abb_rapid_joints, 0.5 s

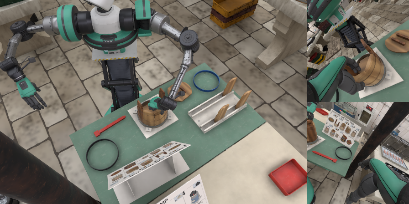R joints -47 73 56 119 99 -67 -9, 371 -369 300, -7 15 -99, 91 42 0, 96, tips 15 -12 123, 21 106 124, 4 106 125, -13 107 122, -28 104 102. L joints 95 49 -115 81 128 -86 -123, 420 251 171, 5 1 -100, 83 56 4, 35, tips 15 -22 125, 24 -72 125, 7 -72 125, -10 -41 64, -22 -40 58. Torso joints 405. Base. Camera 1087 218 1287, -54 0 -84, 6 100 -3
T_ROB_R: MoveAbsJ [-46.9,72.6,56.0,118.6,98.6,-66.7,-9.3], vmax, fine, tool0;
T_ROB_R: g_MoveTo 96.0;
T_ROB_R: Set_thumb [14.9,-12.1,123.1];
T_ROB_R: Set_index [21.1,105.7,124.2];
T_ROB_R: Set_middle [4.0,106.3,125.3];
T_ROB_R: Set_ring [-12.5,106.7,121.6];
T_ROB_R: Set_little [-28.2,104.4,102.2];
T_ROB_L: MoveAbsJ [95.0,49.0,-115.1,81.0,127.7,-85.8,-123.4], vmax, fine, tool0;
T_ROB_L: g_MoveTo 35.1;
T_ROB_L: Set_thumb [15.3,-21.6,124.6];
T_ROB_L: Set_index [23.6,-71.7,125.3];
T_ROB_L: Set_middle [6.6,-71.7,125.1];
T_ROB_L: Set_ring [-10.1,-41.1,63.9];
T_ROB_L: Set_little [-21.9,-39.6,58.4];
Set_torso [405.4];
Set_base [0.0,0.0,0.0];

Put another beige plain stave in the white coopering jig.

T_ROB_R: MoveAbsJ [-46.8,72.6,55.7,118.6,98.5,-66.6,-9.4], vmax, fine, tool0;
T_ROB_R: Set_thumb [14.9,-12.0,123.1];
T_ROB_L: MoveAbsJ [101.8,51.4,-112.7,84.3,129.7,-92.4,-119.0], vmax, fine, tool0;
T_ROB_L: g_MoveTo 35.3;
T_ROB_L: Set_thumb [15.1,-22.0,124.6];
T_ROB_L: Set_index [23.3,-71.6,125.4];
T_ROB_L: Set_middle [6.6,-71.0,125.0];
T_ROB_L: Set_ring [-10.1,-40.0,65.6];
T_ROB_L: Set_little [-20.9,-39.6,59.3];
Set_torso [406.5];
Set_base [0.0,-0.1,0.0];
